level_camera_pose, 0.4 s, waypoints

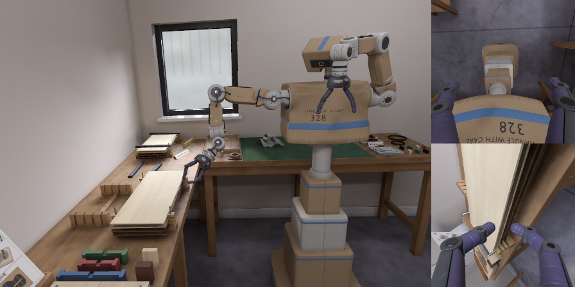R -165 555 1251, -69 61 -38, 63 77 11, 22, tips 0 -20 146, 0 19 146. L 508 222 1157, 0 100 0, -100 0 4, 126, tips 0 75 146, 0 -74 147. Base. Camera 688, -1 29 96, 100 5 0
R459639563431561462563577511022t500500500i500500500 L627556539500600500400500504126t500500500i500500500 B500500500

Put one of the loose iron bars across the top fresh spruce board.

R460635581462590478586543527034t500495500i500505500
